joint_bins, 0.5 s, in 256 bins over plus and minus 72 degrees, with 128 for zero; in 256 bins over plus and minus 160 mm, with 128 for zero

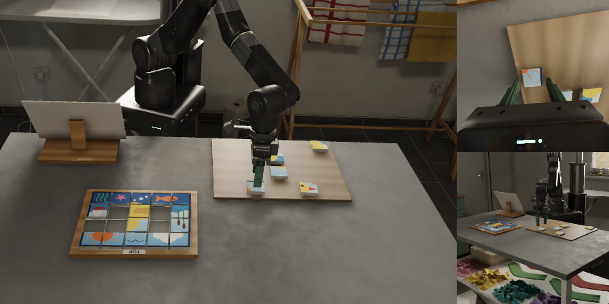R joints -58 53 62 0 65 129, 443 491 55, 0 0 -100, -95 -33 0, 55. Torso joints 456. Base. Camera 1543 731 862, -80 -24 -55, -32 94 6

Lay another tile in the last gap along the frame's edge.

128 131 129 128 125 127 128 128 128 128 128
